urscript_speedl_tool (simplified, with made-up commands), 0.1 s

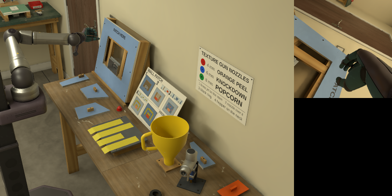R -329 962 2291, 83 26 50, -52 2 85, 25, tips 15 27 124, 21 67 125, 4 67 125, -13 68 122, -27 70 109. Base. Camera 1334, 0 53 85, 100 -1 0

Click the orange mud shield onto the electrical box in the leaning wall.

speedl(in_tool([-0.001, 0.002, -0.006, 0.00, 0.00, 0.00]), a=5)
rq_move(189)
set_thumb([0.000, 0.000, 0.000])
set_index([0.000, 0.000, 0.000])
set_middle([0.000, 0.000, 0.000])
set_ring([0.000, 0.000, 0.000])
set_little([0.000, 0.000, 0.000])
set_base([0.002, -0.173, 0.00])
